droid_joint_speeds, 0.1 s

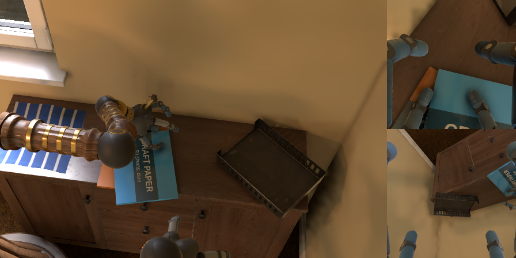R joints 33 94 -60 88 96 -100 -48, 752 -89 443, 15 31 -94, -28 92 26, 195, tips 0 -110 179, 109 0 179, 0 109 179, -109 0 179. L joints -11 99 126 127 -25 -73 25, 604 570 67, 70 24 -67, 71 -34 62, 100, tips 0 60 179, 60 0 179, 0 -60 179, -62 -6 179. Torso joints 274. Camera 768 -505 1632, -3 57 -82, 99 12 5

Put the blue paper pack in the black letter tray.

[0.00, 0.00, 0.00, 0.01, 0.00, 0.00, 0.00, 0.00, 0.000, 0.000, 0.000, 0.000, 0.000, 0.000, 0.000, 0.000, 0.000, 0.000, 0.000, 0.000, -0.01, 0.00, 0.00, 0.00, 0.01, 0.01, 0.00, 0.49, 0.000, 0.000, 0.000, 0.000, 0.000, 0.000, 0.000, 0.000, 0.000, 0.001, 0.016, 0.000, 0.000]
